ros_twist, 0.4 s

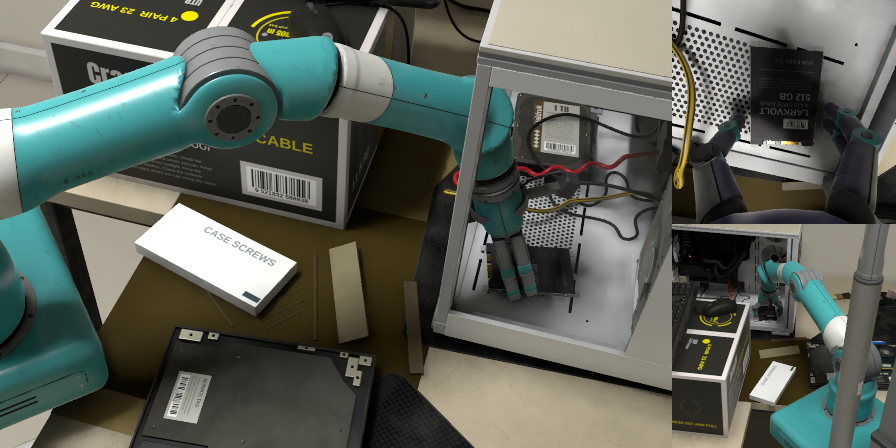R 647 -164 48, 28 -19 -94, -45 -89 5, 80, tips 0 -48 122, 10 46 123, -10 47 123. Camera 108 -675 846, 34 60 -72, 88 -48 2

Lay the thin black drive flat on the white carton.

twist: {linear: {x: 0.000, y: -0.001, z: -0.009}, angular: {x: 0.00, y: 0.00, z: 0.00}}
gripper: {position: 0.080}
thumb: {thumb_x: 0.000, thumb_y: 0.000, thumb_z: 0.000}
index: {index_x: 0.000, index_y: 0.000, index_z: 0.000}
middle: {middle_x: 0.000, middle_y: 0.000, middle_z: 0.000}
